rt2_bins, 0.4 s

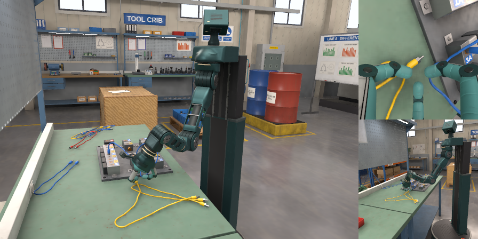R 537 -16 881, -20 -50 -84, -96 -6 27, 24, tips 0 -20 136, 18 10 136, -17 10 136. Base. Camera 1268 820 1414, -74 -63 -24, -65 76 2

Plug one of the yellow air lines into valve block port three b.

0 129 114 112 128 128 128 214 128 128 128 128 128 128 128 128 128 128 128 128
